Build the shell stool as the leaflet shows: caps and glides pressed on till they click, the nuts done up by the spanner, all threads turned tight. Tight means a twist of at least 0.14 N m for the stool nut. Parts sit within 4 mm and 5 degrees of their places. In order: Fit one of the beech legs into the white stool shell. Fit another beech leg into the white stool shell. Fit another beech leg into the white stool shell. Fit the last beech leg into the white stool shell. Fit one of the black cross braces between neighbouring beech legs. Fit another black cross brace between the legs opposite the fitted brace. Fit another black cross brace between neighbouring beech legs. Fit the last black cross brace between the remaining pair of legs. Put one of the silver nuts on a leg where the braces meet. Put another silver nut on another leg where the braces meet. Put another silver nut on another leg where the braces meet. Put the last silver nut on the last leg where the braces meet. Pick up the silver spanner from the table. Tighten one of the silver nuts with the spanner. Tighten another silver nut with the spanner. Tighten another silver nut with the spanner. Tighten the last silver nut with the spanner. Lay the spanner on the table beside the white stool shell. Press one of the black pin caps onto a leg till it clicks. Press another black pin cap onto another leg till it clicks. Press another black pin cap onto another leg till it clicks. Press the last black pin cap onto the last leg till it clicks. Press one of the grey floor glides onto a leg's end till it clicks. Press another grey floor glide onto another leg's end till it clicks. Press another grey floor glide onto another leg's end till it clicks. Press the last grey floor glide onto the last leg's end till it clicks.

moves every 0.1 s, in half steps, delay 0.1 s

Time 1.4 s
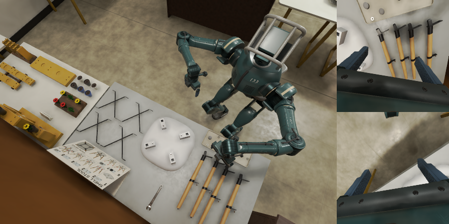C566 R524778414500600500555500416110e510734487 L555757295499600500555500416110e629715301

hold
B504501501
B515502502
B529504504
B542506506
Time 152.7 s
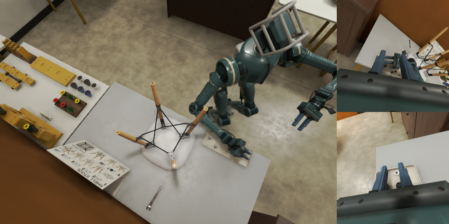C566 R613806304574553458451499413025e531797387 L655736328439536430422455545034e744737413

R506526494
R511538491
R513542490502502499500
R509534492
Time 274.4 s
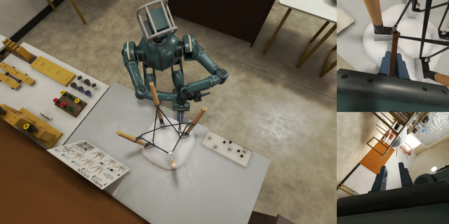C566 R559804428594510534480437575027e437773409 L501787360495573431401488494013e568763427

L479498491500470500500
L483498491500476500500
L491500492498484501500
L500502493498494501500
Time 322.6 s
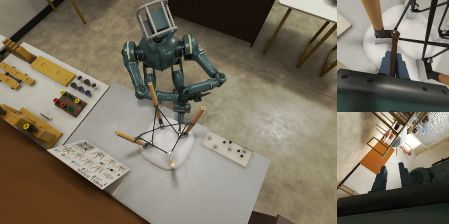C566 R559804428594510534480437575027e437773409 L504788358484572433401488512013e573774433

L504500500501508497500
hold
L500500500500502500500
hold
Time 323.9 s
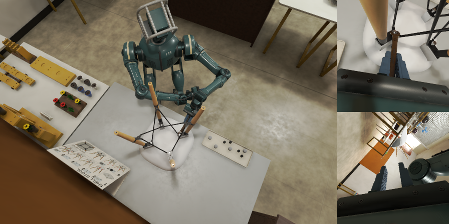C566 R559804428594510534480437575027e437773409 L512788355458572445415489551013e580774439

hold
hold
hold
L507500496501512502500
L513500490503524501500
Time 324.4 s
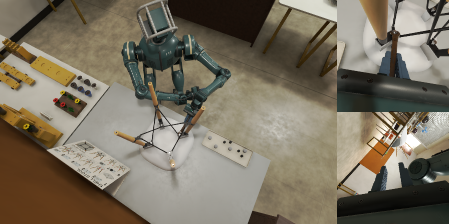C566 R559804428594510534480437575027e437773409 L513788355455572447417489555013e580775439

L515500489502528499500
L515500489500526500500
L511500491500520500500
L506502494500512500500
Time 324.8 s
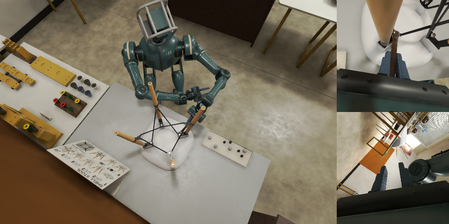C566 R559804428594510534480437575027e437773409 L516788352446572457429489570013e579775438

hold
L503502498500504500500
hold
hold
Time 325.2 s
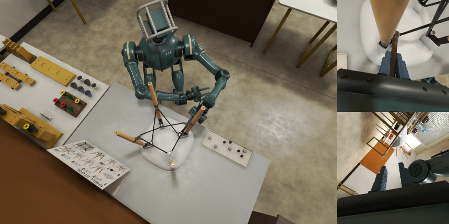C566 R559804428594510534480437575027e437773409 L516788352445572458432489572013e578775437

hold
L502500508502498499500
L504500519502492499500
L492498526502474499500
L475496528502452499500
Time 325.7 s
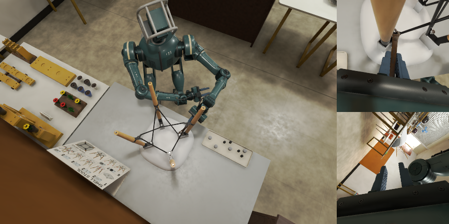C566 R559804428594510534480437575027e437773409 L517788354447572456428489568013e581775440

L457498529501436497500
L448496523501430497500e470498469
L450496513500432500500e453502453
L455500503498438501500e442498448
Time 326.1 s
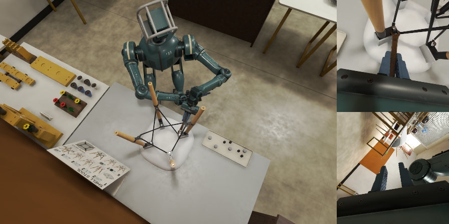C566 R559804428594510534480437575027e437773409 L507788360474573437404490528013e576774435

L472500500498462501500
L488502500498486501500
hold
hold
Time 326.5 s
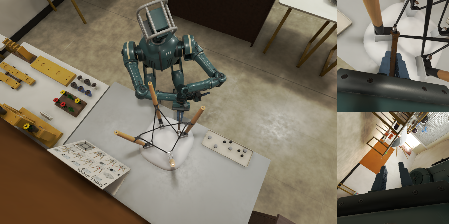C566 R559804428594510534480437575027e437773409 L502788360489572432401489505013e571774430

L493500500500492500500
L482500497500480500500
L476498495502472499500
L474500494502468499500
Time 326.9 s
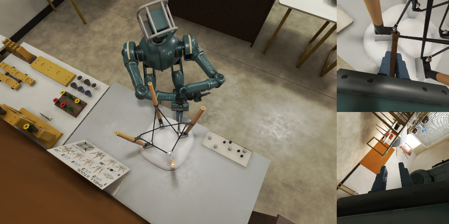C566 R559804428594510534480437575027e437773409 L500788360496572431401489494013e564773426

L477502492498470501500
L483502491498476501500
L493498492501488502500
L502498492
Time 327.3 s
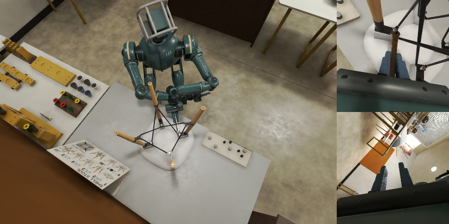C566 R559804428594510534480437575027e437773409 L496788358511573432404490473013e555772421

L510500494498506501500
L516500495498514501500
L520500502500526500500
L526500506500538500500
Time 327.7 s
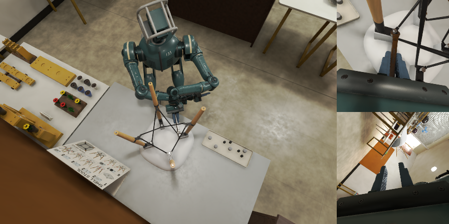C566 R559804428594510534480437575027e437773409 L498788357505573432403488480013e561773424

L530500504500544500500
L528500500500540500500
L520500498500528500500
L509500499500514500500
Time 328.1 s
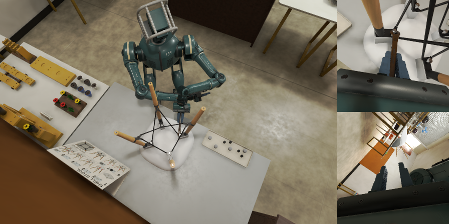C566 R559804428594510534480437575027e437773409 L504788358485572433401489510013e572774432

L504500500500508500500
hold
hold
hold
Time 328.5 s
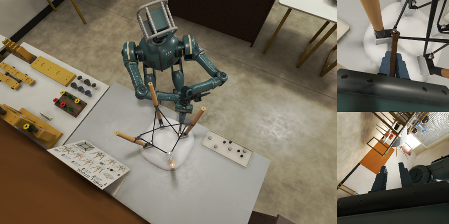C566 R559804428594510534480437575027e437773409 L505788358482573434402489515013e573774433

L496500500500496500500
L491500501500490500500
L492500507
L495500512501498502500
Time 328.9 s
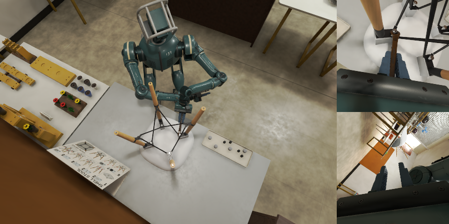C566 R559804428594510534480437575027e437773409 L504788358486573433401490510013e572774431

L497500511
L498500508
hold
hold
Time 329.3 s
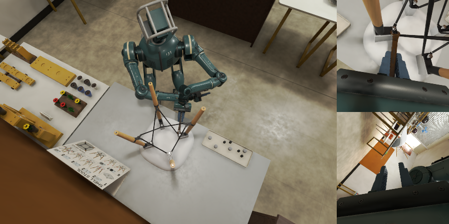C566 R559804428594510534480437575027e437773409 L503788360485573433401489510013e572774432

hold
R476496518498494497500 L502492524502506499500
R450494538498490492500 L502488547502512499500
R431490549498486489500 L500488556500522500500
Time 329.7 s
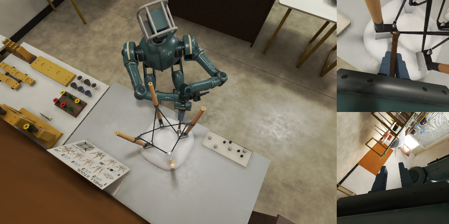C566 R554803432593508537475439575027e432775408 L503787365483573434402489514013e575773434

R422490556498484489500 L499494554501534502500
R430490552497484490500 L489496545501546502500
R445492541498488492500 L480498537501556502500
R469496522 L477500536501558502500
